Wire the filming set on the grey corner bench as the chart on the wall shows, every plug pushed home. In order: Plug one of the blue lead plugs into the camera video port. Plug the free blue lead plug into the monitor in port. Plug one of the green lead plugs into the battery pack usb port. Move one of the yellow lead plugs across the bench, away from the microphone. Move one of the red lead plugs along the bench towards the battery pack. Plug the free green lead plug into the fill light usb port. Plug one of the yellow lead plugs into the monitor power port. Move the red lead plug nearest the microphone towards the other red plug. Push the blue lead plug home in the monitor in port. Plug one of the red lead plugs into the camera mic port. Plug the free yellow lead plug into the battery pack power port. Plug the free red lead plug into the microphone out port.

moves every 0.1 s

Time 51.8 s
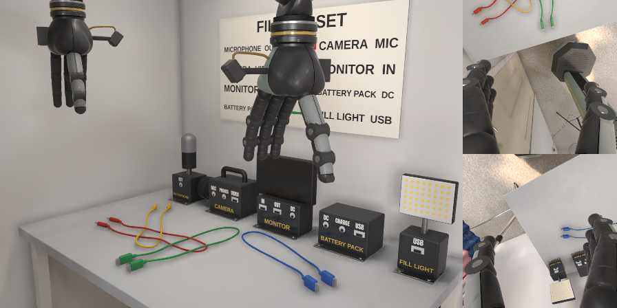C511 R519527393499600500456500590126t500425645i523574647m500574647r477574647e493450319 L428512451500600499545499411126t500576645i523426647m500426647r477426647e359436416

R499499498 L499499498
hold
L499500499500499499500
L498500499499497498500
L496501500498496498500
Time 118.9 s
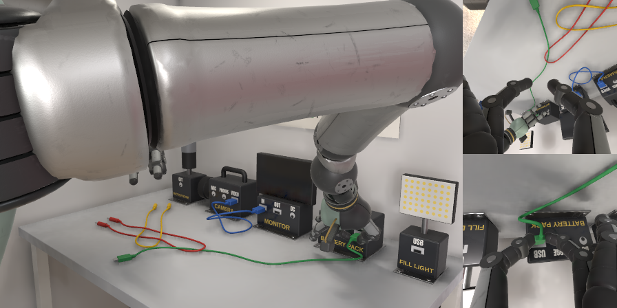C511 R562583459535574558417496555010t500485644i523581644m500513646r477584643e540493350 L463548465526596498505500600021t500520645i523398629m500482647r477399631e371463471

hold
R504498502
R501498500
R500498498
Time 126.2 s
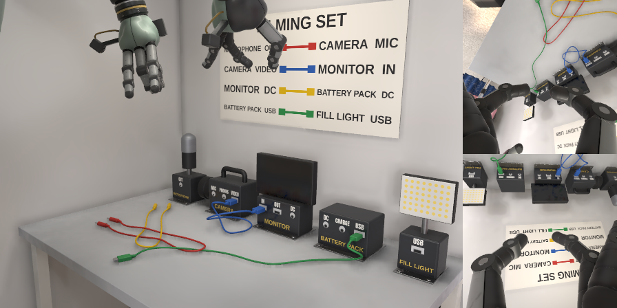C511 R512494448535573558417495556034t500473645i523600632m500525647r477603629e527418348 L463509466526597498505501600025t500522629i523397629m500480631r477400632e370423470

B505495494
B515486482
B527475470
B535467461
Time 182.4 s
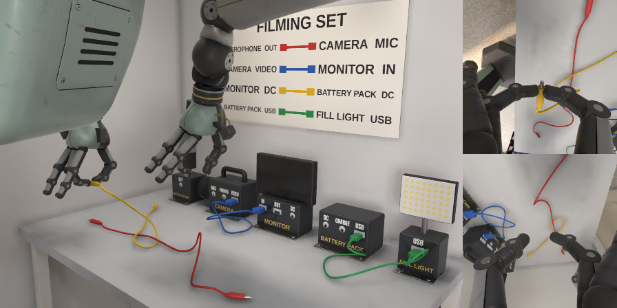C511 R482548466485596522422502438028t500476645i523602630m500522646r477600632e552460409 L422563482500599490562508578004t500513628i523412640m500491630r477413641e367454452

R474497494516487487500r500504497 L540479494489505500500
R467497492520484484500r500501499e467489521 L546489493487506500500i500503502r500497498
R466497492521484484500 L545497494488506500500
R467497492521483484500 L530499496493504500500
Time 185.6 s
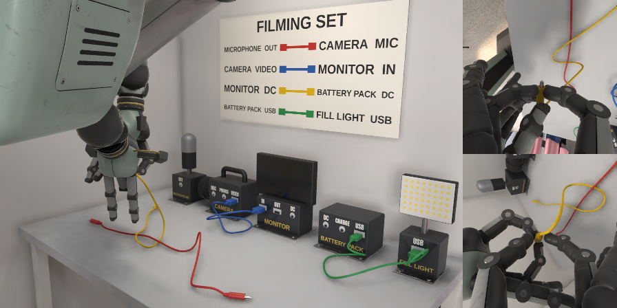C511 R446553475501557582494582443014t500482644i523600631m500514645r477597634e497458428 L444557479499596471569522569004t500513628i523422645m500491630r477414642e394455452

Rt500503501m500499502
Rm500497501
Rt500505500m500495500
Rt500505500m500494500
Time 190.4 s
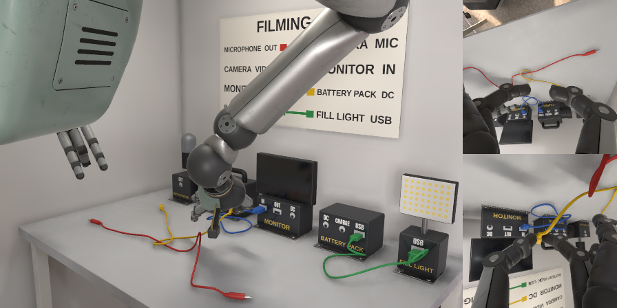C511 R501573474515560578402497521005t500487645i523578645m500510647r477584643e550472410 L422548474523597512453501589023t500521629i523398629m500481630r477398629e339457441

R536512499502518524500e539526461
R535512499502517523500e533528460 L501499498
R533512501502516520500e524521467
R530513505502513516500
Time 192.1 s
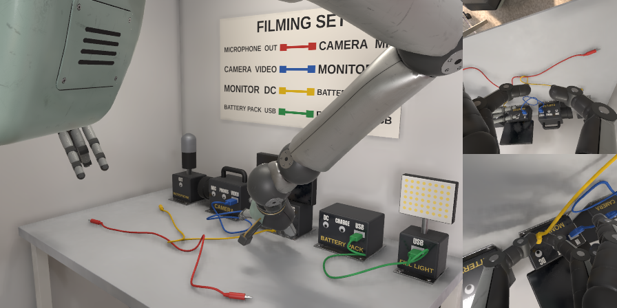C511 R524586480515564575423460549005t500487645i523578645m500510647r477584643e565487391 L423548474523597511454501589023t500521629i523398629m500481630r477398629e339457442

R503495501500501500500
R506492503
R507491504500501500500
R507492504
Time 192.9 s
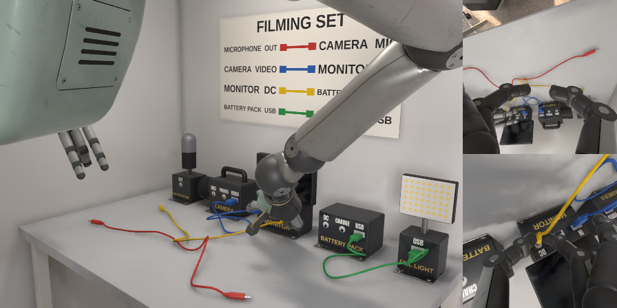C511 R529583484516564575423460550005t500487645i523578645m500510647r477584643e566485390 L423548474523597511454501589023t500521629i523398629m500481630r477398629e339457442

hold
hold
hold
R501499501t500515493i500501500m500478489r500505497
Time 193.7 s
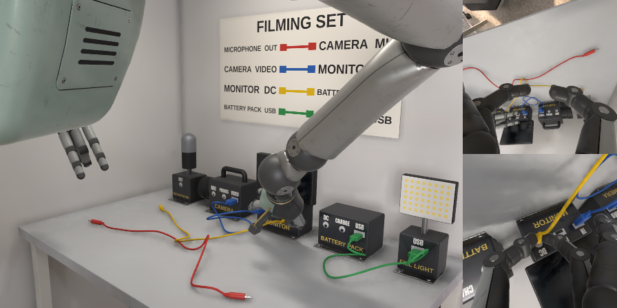C511 R530583485515564575423460550003t500488644i523580645m500509646r477587642e566484391 L423548474523597511454501589023t500521629i523398629m500481630r477398629e339457442

R505499504
R505498505500501500500t500525486m500462474
R506498506
R507498506
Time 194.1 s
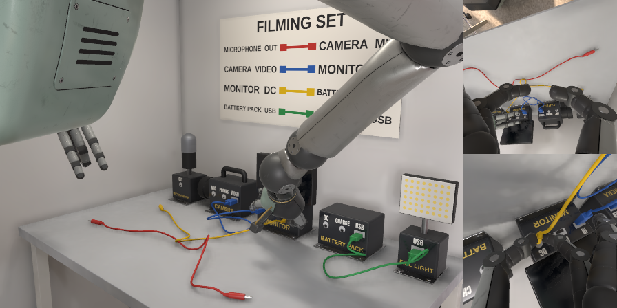C511 R531583486515565574424460551003t500489644i523578645m500509646r477587641e566484391 L423548474523597511454501589023t500521629i523398629m500481630r477398629e339457442

R508498507
R508498507
R509498508
hold
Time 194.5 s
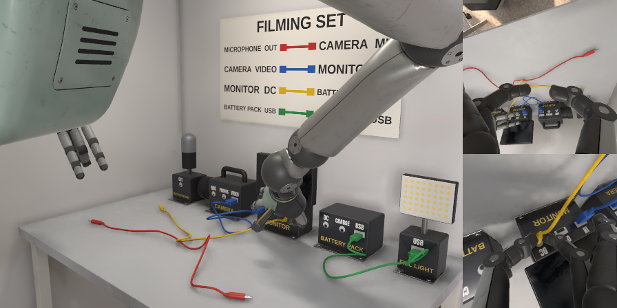C511 R532583487515565574424460551003t500489644i523578645m500510646r477587641e566484391 L423548474523597511454501589023t500521629i523398629m500481630r477398629e339457442

hold
hold
R504499503
R502499500
R500499498
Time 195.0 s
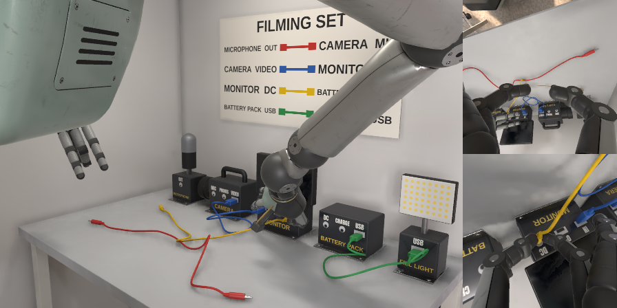C511 R532583487516565575424460551003t500489644i523578645m500509646r477587641e566484391 L423548474523597511454501589023t500521629i523398629m500481630r477398629e339457442

R498500496
R498500496
hold
hold
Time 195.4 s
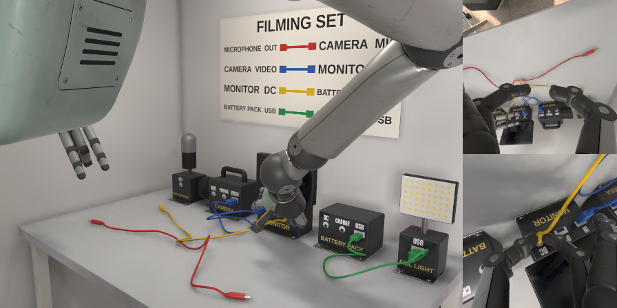C511 R532583487516564575424460551003t500489644i523578645m500509647r477587641e566484391 L423548474523597511454501589023t500521629i523398629m500481630r477398629e339457442

Rt500513494m500478489r500501499 L495512514500513504500t500501500m500499500
R499499498t500501500m500499500r500501500 L491526530500525508500
R499500499t500499500m500501500 L490532537500530510500
Rr500501499 L490530537500530509500
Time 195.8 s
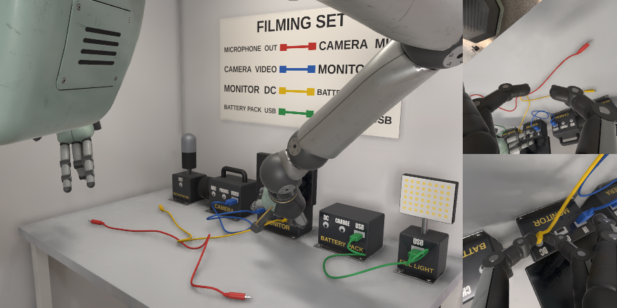C511 R531583487516564575424460551007t500487645i523578645m500512648r477587641e566484391 L419560486515599504488498599025t500522629i523398629m500480631r477398629e347459446

R500499499t500500499m500500499 L489529536500530509500
R500498499t500499499m500500499r500499501 L489529534501529509500
R494491497t500495499i500502499m500504499 L490530533501526508500
R487483494t500497500i500508496m500503499r500505497 L491530531501522507500
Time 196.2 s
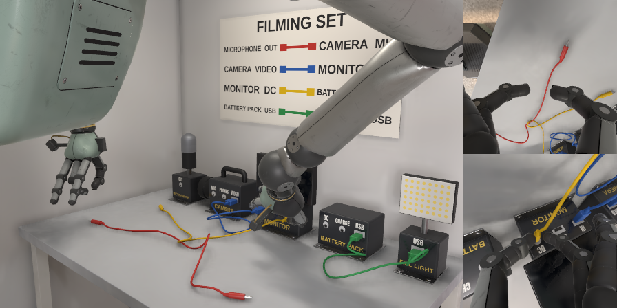C511 R530580486516564575424460551012t500484644i523579645m500514646r477587641e566484391 L415573501504600499529500596025t500522629i523398629m500480631r477398629e365463452

R478477496t500494500i500511494m500505500r500507495e499493504 L492530528501516505500
R471474499t500492501i500513492m500507500r500510493e495492510 L493528524501510503500
R466471502i500514490m500507500r500508494e492494513 L494528522501505502500
R463470503500500500500t500496501i500511492m500505500e489499514 L495527519
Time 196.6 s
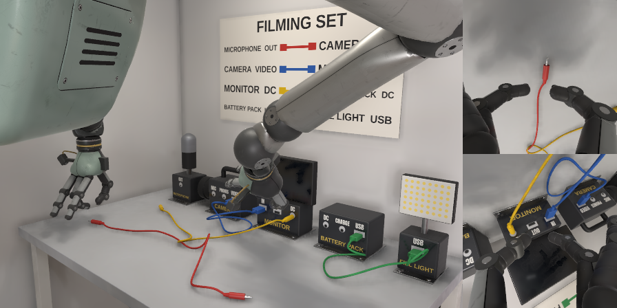C511 R519571486516564575424460551024t500478644i523592637m500520646r477594636e565481393 L413585511500600499541501591025t500522629i523398629m500480631r477398629e381473453

R464470503i500509493e488500515 L497516510
R466472503i500506495r500504496e486502516 L498505502
R480482501r500504496e490501511
R492494499
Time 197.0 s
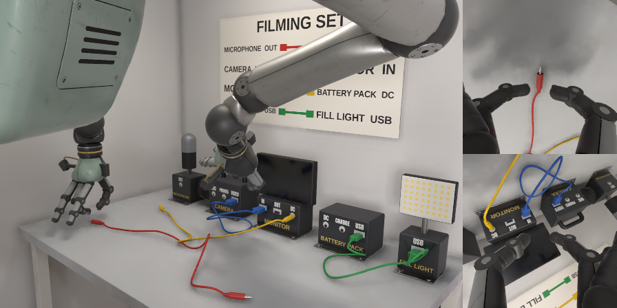C511 R506560487516564575424460551028t500476645i523602630m500522646r477597634e561481398 L412589514500600500542500591025t500522629i523398629m500480631r477398629e386478452

R499499499i500501499
hold
Rr500504497
hold
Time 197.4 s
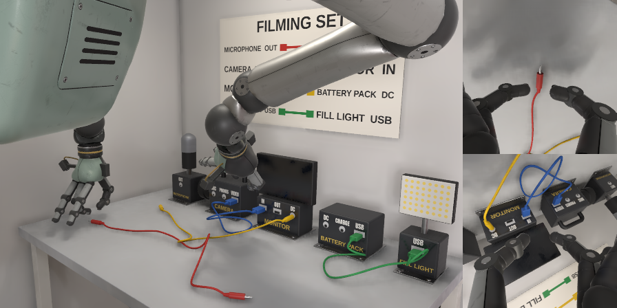C511 R506560488516565575424460551028t500476645i523602629m500522646r477598634e561481399 L412589514500600500541500591025t500522629i523398629m500480631r477398629e386478452

L499498497
Rr500504496 L498498497
hold
Rr500504497
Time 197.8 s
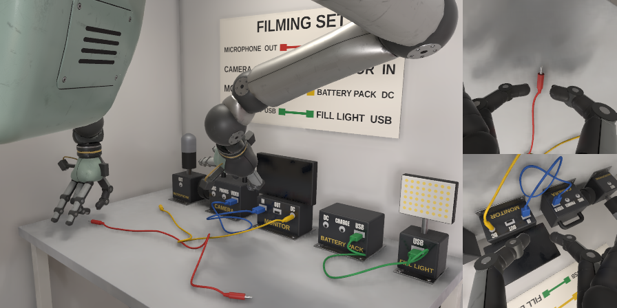C511 R506560488516565575424460551028t500476645i523602629m500522646r477599632e561481399 L412589513500600500541500591025t500522629i523398629m500480631r477398629e385477452

Rr500502498
Rr500504496
Rr500502498 L500504497t500499500
L501513498t500497499i500501501m500504498r500501501
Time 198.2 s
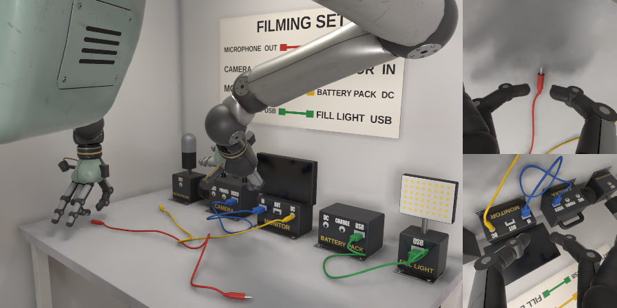C511 R506560488516565575424460551028t500476645i523602629m500522646r477602629e561481399 L412591513500600500541500591024t500522629i523398629m500480630r477398629e386478452

L501518499t500498500i500499500m500501500r500499500
L501516499i500500501m500503499r500500501
L500511498t500496499i500505504m500506498r500504504
L499505498t500498501i500501500m500502501r500501500
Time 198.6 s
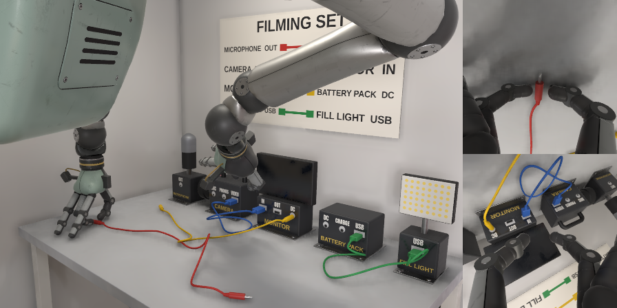C511 R506560488516565575424460551028t500476645i523602629m500522646r477603629e561481399 L412597514500600500541500591017t500519628i523400632m500485629r477399631e391485451

L499502497t500496500m500503501
Lt500496501m500503502
Lt500496500i500498499m500504500
Lt500496500m500505500
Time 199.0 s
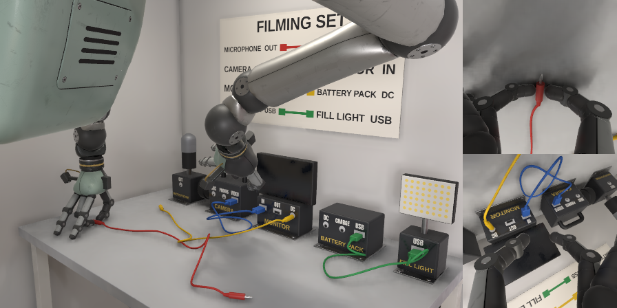C511 R506560488516565575424460551028t500476645i523602629m500522646r477603629e561481399 L412598513500600499541501591010t500515629i523397629m500488630r477400632e392486450

Lt500496500m500505500
L499499498t500496500m500505500
L499494497t500499499i500501501m500504498
L499485496501499500500t500496496i500503503m500509494r500499500
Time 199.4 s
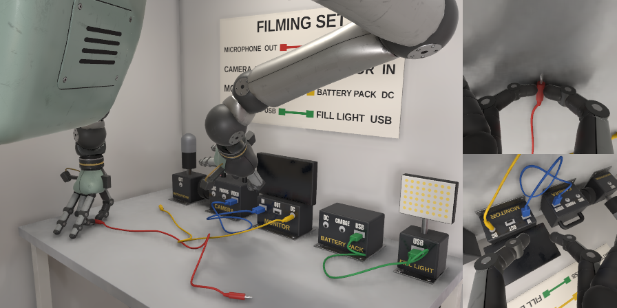C511 R506560488516565575424460551028t500476645i523602629m500522646r477603629e561481399 L412596513500600500541500591006t500514630i523398629m500490631r477402633e391485451

L501480493501493500500t500492493i500507506m500515489r500503502
L503482486500485500500i500508506r500505504
L506486478500477499500t500490495i500507506m500514492r500506505
L509490472500470499500i500506505r500507505
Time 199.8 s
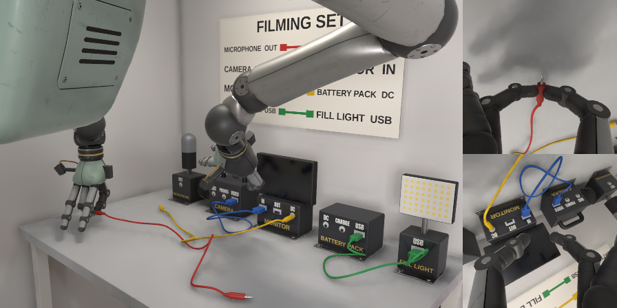C511 R506560488516565575424460551028t500476645i523602629m500522646r477603629e561481399 L414589507500600500516500599004t500513628i523406636m500491629r477406636e381477452

L510493469500465499500t500491495i500507504
L510494468500463499500i500505504
L511495469500464499500m500515491r500505503
L512495470500464500500r500506503
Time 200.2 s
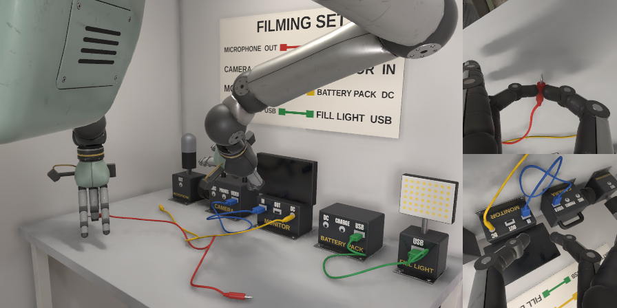C511 R506560488516565575424460551028t500476645i523602629m500522646r477603629e561481399 L419587494500600500463500593004t500512628i523413642m500491630r477412640e370478451

L515496468500463500500
L518496468500463499500r500505502
L522498467500463499500r500505502
L526499466500463499500r500505502
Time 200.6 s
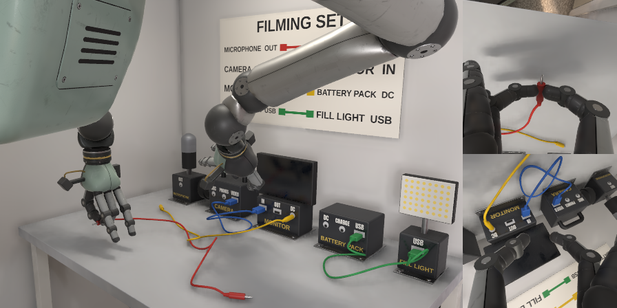C511 R506560488516565575424460551028t500476645i523602629m500522646r477603629e561481399 L427586480500600500419500558004t500512628i523413641m500491630r477419644e367483450

L529500467500464499500e515508501
L532501467500464499500e521501503
L534501466500463499500e525500503
L534501464499462499500e529499503
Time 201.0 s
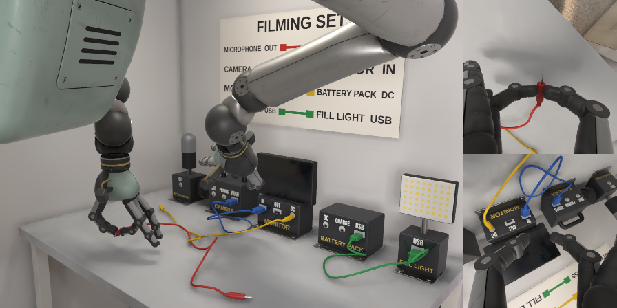C511 R506560488516565575424460551028t500476645i523602629m500522646r477603629e561481399 L440586468500600500401500514004t500512628i523413641m500491630r477422644e374485451

L532501466499463499500e529499502
L534501466500463499500e532499501
L525501474500472500500e526499500
L512500487500486500500
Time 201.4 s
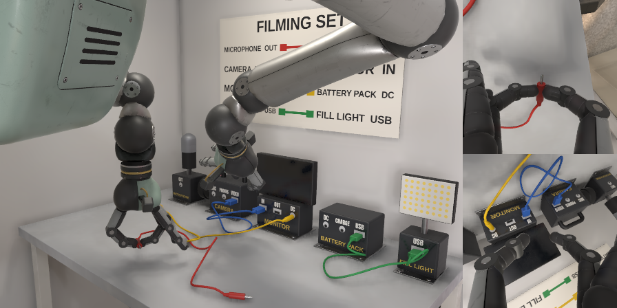C511 R506560487516565575424460551028t500476645i523602629m500522646r477603629e561481399 L454587453499600500407499462004t500512628i523413641m500491630r477422644e387484451

hold
hold
hold
L499499499
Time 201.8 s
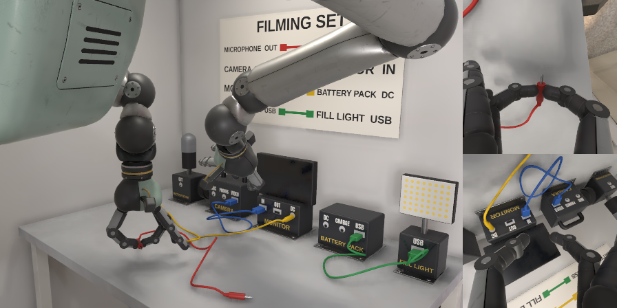C511 R506560488516565575424460551028t500476645i523602629m500522646r477603629e561481399 L454587453500600500408499461004t500512628i523413641m500491630r477422644e387484451

hold
L500499500
hold
hold
hold
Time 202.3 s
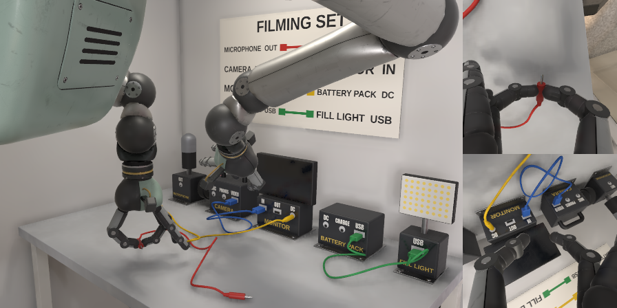C511 R506560488516565575424460551028t500476645i523602629m500522646r477603629e561481399 L454587454500600500408499462004t500512628i523413641m500491630r477422644e387484451

L498510500501500499500
L498521500
L498521500
L500515500t500494496i500499499m500511493
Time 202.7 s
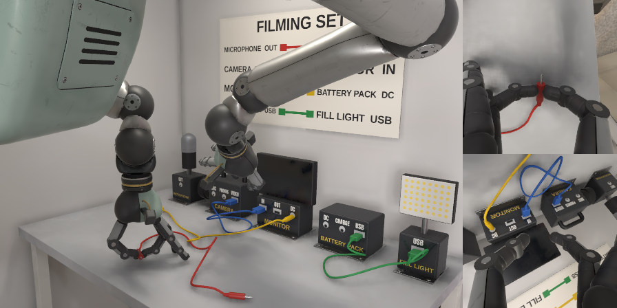C511 R506560487516565575424460551028t500476645i523602629m500522646r477603629e561481399 L454593454500600500408500461004t500512628i523413641m500491630r477422645e388488450

L499510499t500498499i500499500m500504498
L498509498t500501500m500500501
Lm500499500
Li500502501
